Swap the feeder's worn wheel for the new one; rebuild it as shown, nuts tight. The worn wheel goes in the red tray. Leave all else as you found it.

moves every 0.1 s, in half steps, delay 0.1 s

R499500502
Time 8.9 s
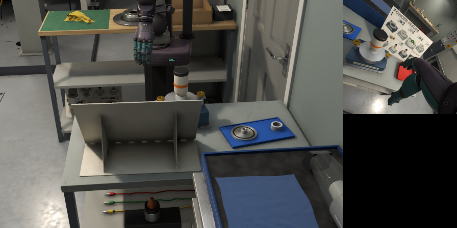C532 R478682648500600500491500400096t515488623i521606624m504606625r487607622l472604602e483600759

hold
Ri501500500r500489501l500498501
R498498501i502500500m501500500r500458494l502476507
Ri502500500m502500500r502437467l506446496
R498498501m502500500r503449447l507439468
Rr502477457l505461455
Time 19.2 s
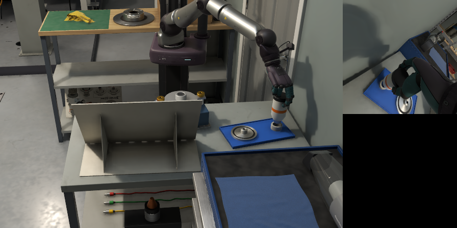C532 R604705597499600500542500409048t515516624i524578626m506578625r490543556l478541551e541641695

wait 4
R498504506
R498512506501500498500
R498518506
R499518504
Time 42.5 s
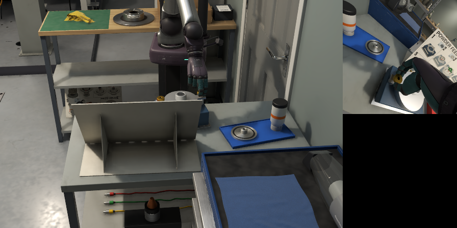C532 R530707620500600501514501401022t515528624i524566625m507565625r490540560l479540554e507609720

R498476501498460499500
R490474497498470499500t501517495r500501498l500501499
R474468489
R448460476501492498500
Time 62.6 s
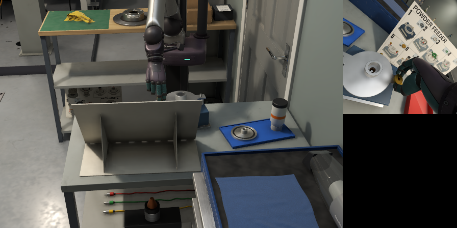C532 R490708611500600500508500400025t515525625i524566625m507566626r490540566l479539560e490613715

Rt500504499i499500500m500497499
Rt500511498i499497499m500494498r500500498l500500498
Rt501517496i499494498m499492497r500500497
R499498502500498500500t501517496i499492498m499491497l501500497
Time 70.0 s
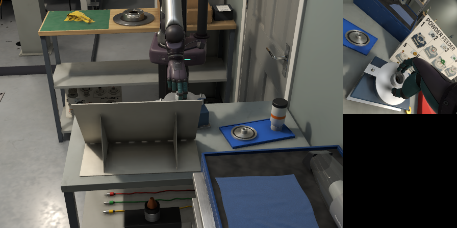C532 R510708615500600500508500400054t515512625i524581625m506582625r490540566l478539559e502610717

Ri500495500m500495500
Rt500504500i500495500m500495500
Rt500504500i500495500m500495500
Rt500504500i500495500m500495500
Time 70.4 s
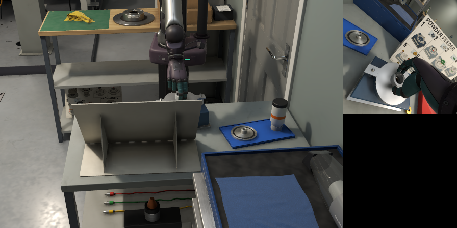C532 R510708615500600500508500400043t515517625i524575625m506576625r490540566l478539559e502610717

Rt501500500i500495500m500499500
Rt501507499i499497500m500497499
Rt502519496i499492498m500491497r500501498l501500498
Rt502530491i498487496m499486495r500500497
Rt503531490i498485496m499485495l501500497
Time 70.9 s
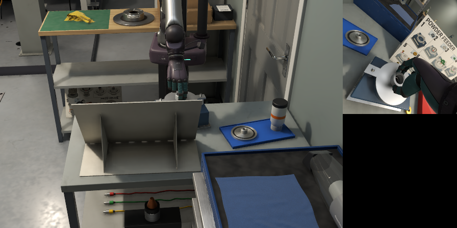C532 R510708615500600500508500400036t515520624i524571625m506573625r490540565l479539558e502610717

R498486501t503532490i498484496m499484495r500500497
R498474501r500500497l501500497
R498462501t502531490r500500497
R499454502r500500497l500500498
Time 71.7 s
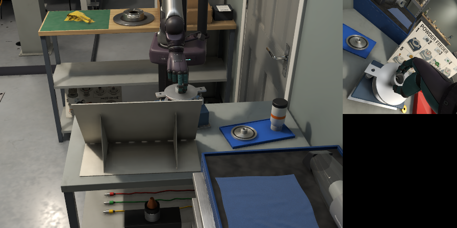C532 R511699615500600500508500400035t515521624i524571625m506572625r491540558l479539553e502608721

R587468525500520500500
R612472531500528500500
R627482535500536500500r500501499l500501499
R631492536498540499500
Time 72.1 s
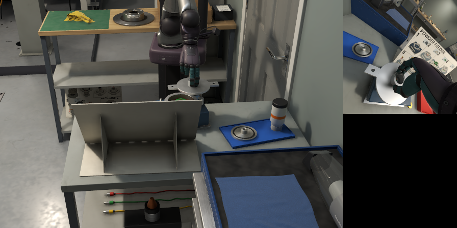C532 R526694619500600501496501400035t515521624i524571625m506572625r490541557l479540552e510607726

R630506534498544499500
R628522533500548500500r500502499l500501499
R620544529500550500500
R611566527499548502500
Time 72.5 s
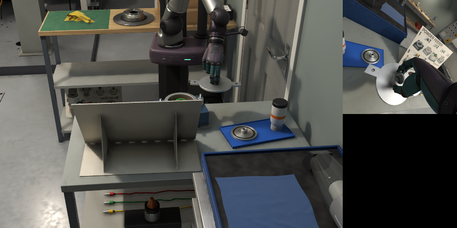C532 R548696624500600501470501405035t515521624i524571625m506572625r490542556l478541551e526608729

R588590521500540500500
R565608513500532500500
R536620505500514500500
R512624501500498500500
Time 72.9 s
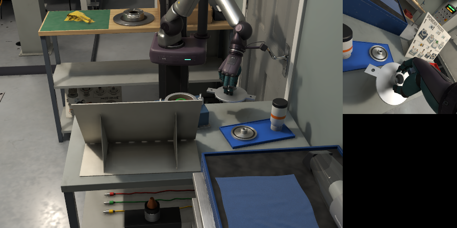C532 R563712627500600501449500414035t515521624i524571625m506572625r490543556l478542551e543617726

R498608499498486499500
R490584499498480499500
R492554500
R493532502501490498500
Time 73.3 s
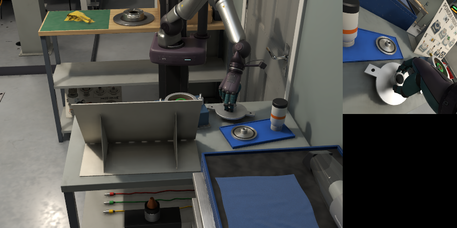C532 R563730626500600500455500411035t515521624i524571625m506572625r490543556l478542551e550625720

R497514503
hold
R499498502500500500500
hold
hold
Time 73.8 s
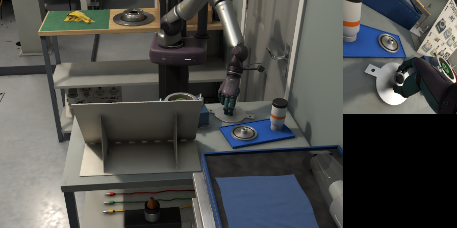C532 R563733627500600500457500410035t515521624i524571625m506572625r490543556l478542551e551626719

R498500501t502524494i499488497m500488496
Rt500508499i500496499m500496499
Rt500499500i500501500m500501500
Rt500497500i500503500m500503500
Rt500496500i500505500m500505500
Rt500493500i500509500m500509500r500498504l500498504
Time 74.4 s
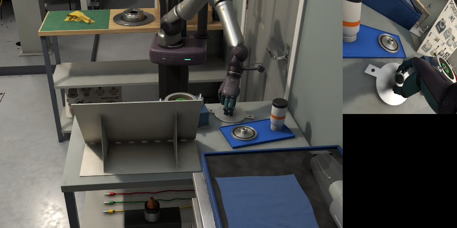C532 R563734626500600500457500410039t514519625i524572625m506574625r490543556l478542551e551626719

Rt501495500i500506500m500505500r500499504l500499503
Rr500498507l501498506
Rt501500500l501499503
Rt500501500r500500504l500500502
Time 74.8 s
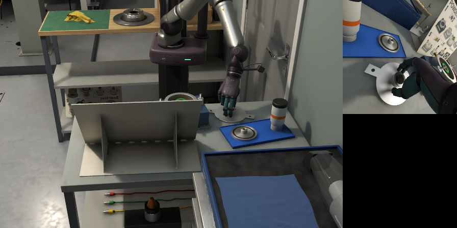C532 R563734627500600500457500410052t515513625i524580625m506581625r490541560l478540554e551626719

R499496502r500500502l500500502
R499484502r500500502l501499502
R499472502l501499503
R496456501r500500501
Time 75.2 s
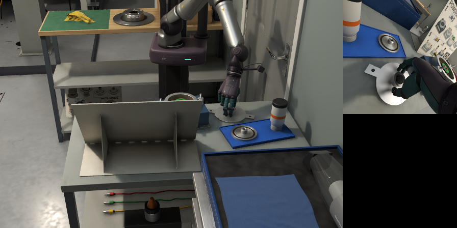C532 R563733627500600500457500410051t515514625i524580625m506581625r490541565l479539558e551626719

R490444497500496500500
R473428491500488500500
R457416484500478500500
R438408477500470500500
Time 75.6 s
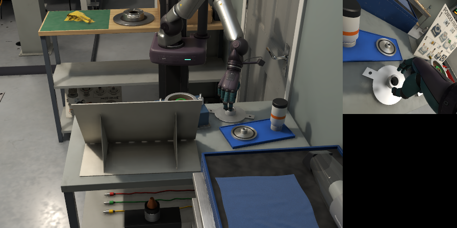C532 R562725626500600500459500409051t515514625i524580625m506581625r490540566l479539560e546622721

R426406476500468500500
R413412477500466500500
R402420479498468499500
R391434482498470499500
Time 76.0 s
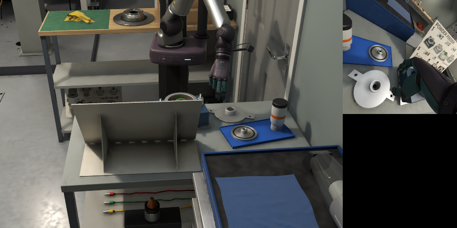C532 R550710622500600501476500403051t515514625i524580625m506580625r490541566l479539560e531613722

R384450484500472500500
R377476488500472500500
R377498488500472500500
R384522486500474500500
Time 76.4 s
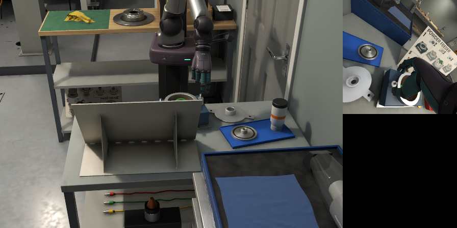C532 R532701619499600500494500400051t515514625i524580625m506581625r490541566l479539560e514608723

R397536483500478500500
R425538485501486498500
R453528490
R476518498
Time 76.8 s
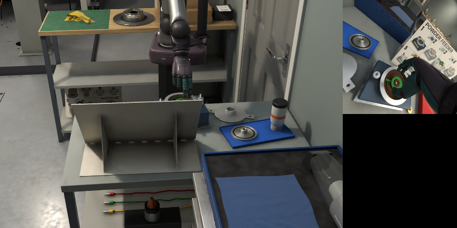C532 R514705616500600500507500400051t515514625i524580625m506581625r490541566l479539560e501609719

R485510500
hold
hold
hold
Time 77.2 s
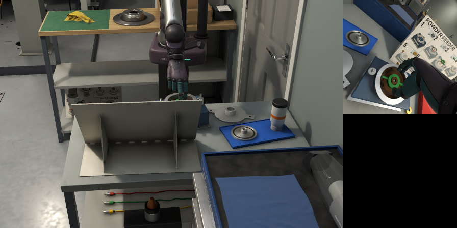C532 R510708615500600500508500400051t515514625i524580625m506580625r490541566l479539560e499610717

hold
R499506502
R498516501
R498526501500498500500
R496530501
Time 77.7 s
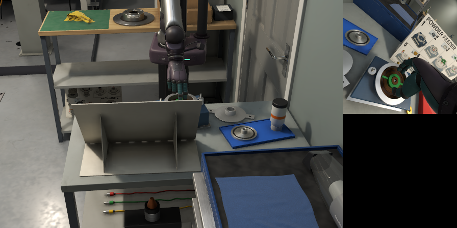C532 R510710615500600501508501400051t515514625i524580625m506580625r490541566l479539560e499610717

R498528501
R497524503
R499516504
hold
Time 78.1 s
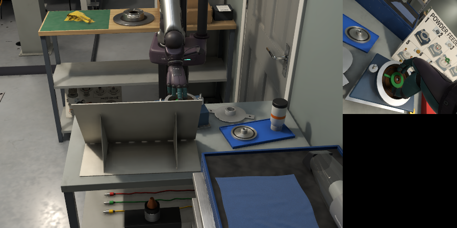C532 R510715615500600501509500400051t515514625i524580625m506580625r490541566l479539560e498612714

hold
Rm501500500
hold
Rt500505500i500495500m500495500
hold
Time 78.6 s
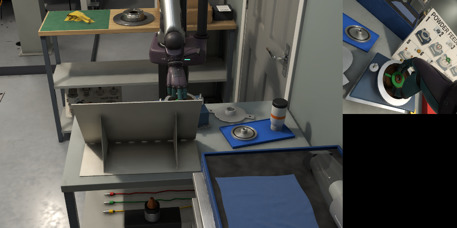C532 R510715615500600500509500400050t515514625i524580625m507579625r490541566l479539560e498612714

Rt500505500i500495500m500495500
Rt500499500i500495500m500498500
Rt500502500i499499500
Rt500510499i499497500m500496499r500500499l500501499
Rt501518497i499494499m500493498r500500497l500500497
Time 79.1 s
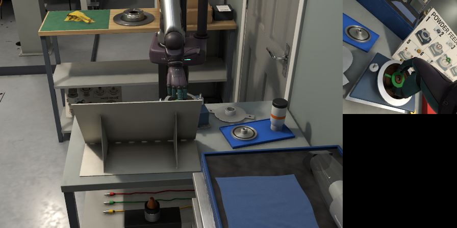C532 R510715615500600501509501400043t515516625i524574626m506575625r490541566l479539560e498612714

Rt501519496i499492498m500492497l501500497
Rt501519496i499490498m500490497r500500497l501500497
R499488502t501518496i499490498r500500497l501501497
R499476502
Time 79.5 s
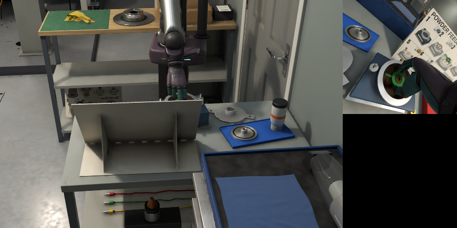C532 R510715615500600501509501400040t515519624i524574625m506575625r490540562l479539556e498612714

R499462502r500500497l500500498
R499458502l500500498
R503456495500498500500r499501497l500500498
R510458486500494500500
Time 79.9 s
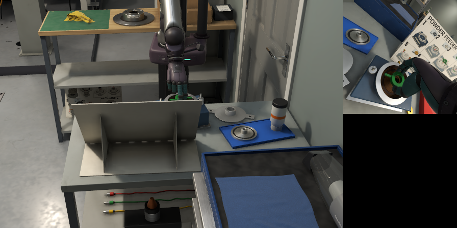C532 R510710615500600501509501400040t515519624i524574625m507575625r491540559l479540553e498611716

R530464462500484500500
R553470441500472500500r500501498l500501499
R573482420500462500500
R583494410498456499500
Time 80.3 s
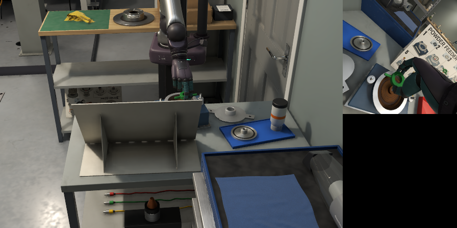C532 R516704608500600501519501402040t515519624i524574625m507575625r490542557l479540552e497612714

R588516407498452499500
R587536411498450499500m499490498r500501499l500501499
R577562419499450498500
R566584428499452498500
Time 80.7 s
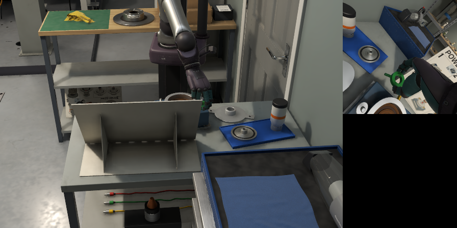C532 R531707592499600501546501411040t515519624i524574625m506574625r490542556l478541551e495624698

R542604443499456498500
R520614456498462499500
R503608474498476499500
R497592487498488499500
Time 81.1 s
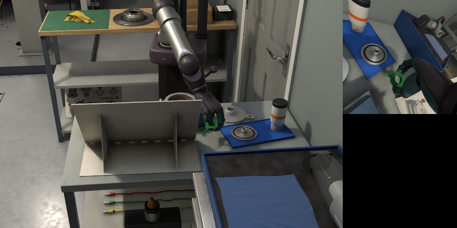C532 R538725582499600501567501426040t515519624i524574625m506574625r490543555l478542550e494644682

R499564498
R498540501
R498518501
hold
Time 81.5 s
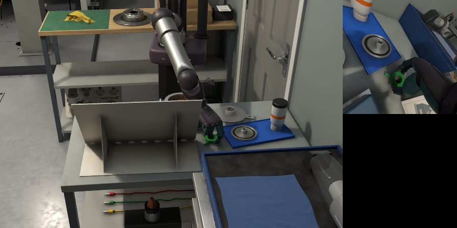C532 R538736580500600500569500428040t515519624i524574625m506574625r490543555l478542550e492653678

R499500502
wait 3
Rt501514498i500493499m500493498
Rt500505500i500498500m500497500
Rt500499500i500501500m500501500
Rt500497500i500503500m500503500
Rt500496500i500505500m500505500
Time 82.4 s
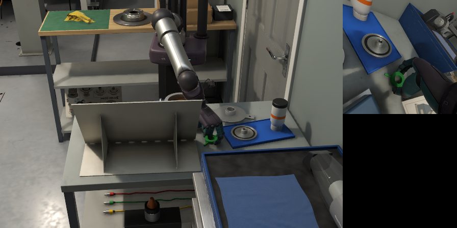C532 R538736580500600500569500428043t515517625i524575625m506575626r490543555l478542550e492654678

hold
Rm500503500r500499502l500499501
hold
hold
Rl500500501
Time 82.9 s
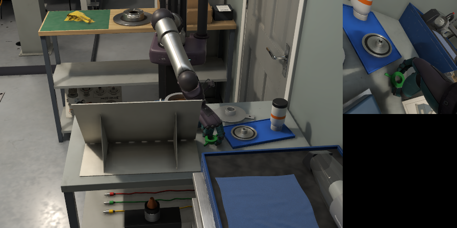C532 R538736580500600500569500428051t515514625i524579625m506580626r490542557l478541551e492654678

R498496501
R498484501r500500502l501499502
R497468503l501498503
R497444503r500499506l501499505
R496426507500504500500r500500504
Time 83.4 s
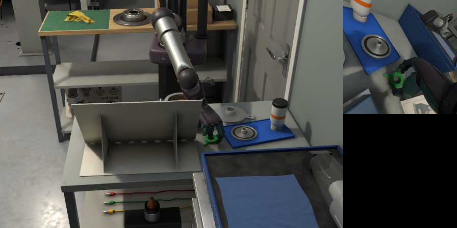C532 R538734580500600500569500428051t515513625i524579625m506580626r490541559l478539554e492653678

R487404517500516500500r500500504l500500503
R475390533500530500500l500500502
R460384551500540500500r500499503
R447390567500546500500r500500502l501500502
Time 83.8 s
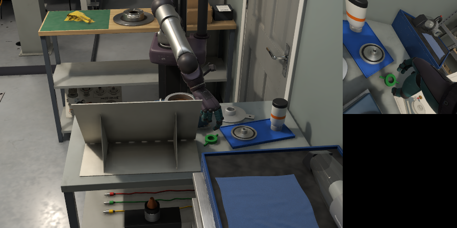C532 R536718583500600500561500421051t515513625i524579625m506580626r490541564l478539558e493642683

R438406581500546500500r500499501
R429424591500544500500
R420446599502544501500
R415470602502546501500
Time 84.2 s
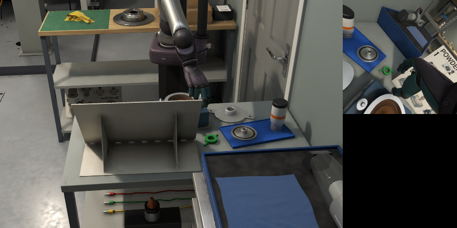C532 R526702597500600499538499407051t515513625i524579625m506580626r490540566l479539560e494622701

R419504595502544501500
R429532581500540500500
R450544555500528500500
R471540532500516500500
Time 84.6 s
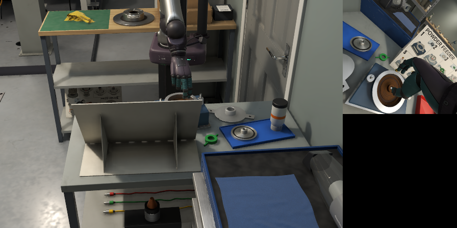C532 R512703612500600500513500401051t515513625i524579625m506580626r490540566l479539560e497611716

R488528513
R494516507
R497508505
hold
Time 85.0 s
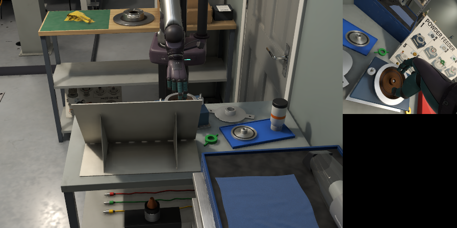C532 R510708615500600500509500400051t515513625i524579625m506580626r490540566l479539560e498610718

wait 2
R499506502t500505500i500495500m501495500
R501514502
R501524502t500505500i500495500m500494500
R499530502t500505500i500495500m500494500
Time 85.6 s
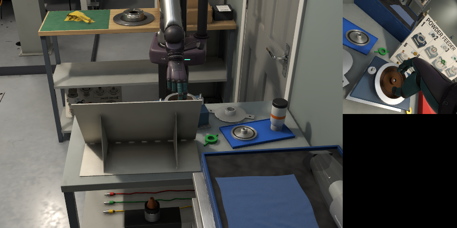C532 R510709615500600500509500400044t515517625i524576626m507577626r490540566l479539560e498610717

R499530504t500505500
R497524503500502500500t500501500i500499500m500499500
R499514504t500506499i499496500m500496499l500500499
Rt500502500i500499500m500499500l499500500
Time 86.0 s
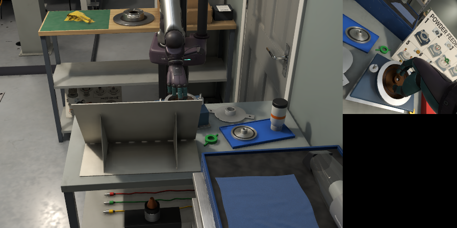C532 R510714615500600500509500400035t515521625i524571626m506571626r490540566l479539560e498612715

Rl500499500
Rt500499500i500501500m500501500l500500501
Rl501500500
Rt500506500i500494500m500495500
Rt500505500
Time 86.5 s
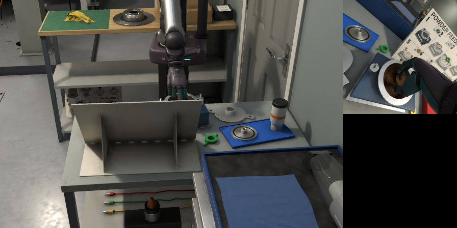C532 R510715615500600500508500400031t515523624i524570626m506570625r490540566l479539560e499612714

Rt500505500i500494500m500495500
Rt500505500i500494500m500495500
Ri500494500m500499500
Rt500505499i499497499m500497499
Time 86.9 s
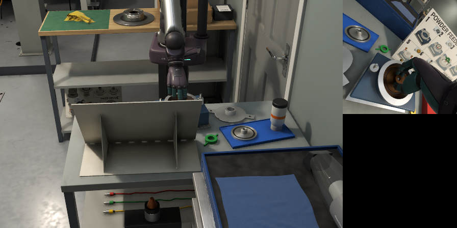C532 R510715615500600500508500400020t515528625i524563626m507565626r490540566l479539560e499612714

Rt501513496i499494497m499494497r500501498l500500498
Rt502520493i498491496m499490496r500500497l500500497
R498498501t502521492i498490496
R498486501t502521493i498488497m500489496r500500497l501500497
R498474501r500500497
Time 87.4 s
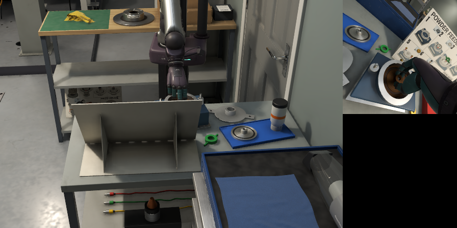C532 R510715615500600500508500400017t515531624i524563625m506564625r491540563l479539557e499612714

R499460502i498488496l501501498
R499454502r500500497l500500498
R498450501
R489450501m500490496r499501497l500500498
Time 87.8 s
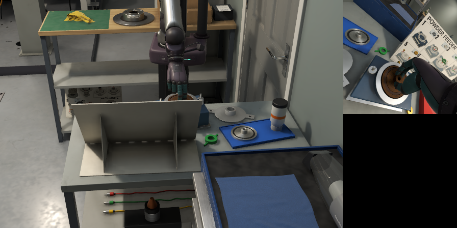C532 R510709615500600500508500400017t515530624i524562625m506563625r491540559l479539554e499611717

R463450499500498500500
R431450494
R397454492500496500500r500501499l500501499
R376458490
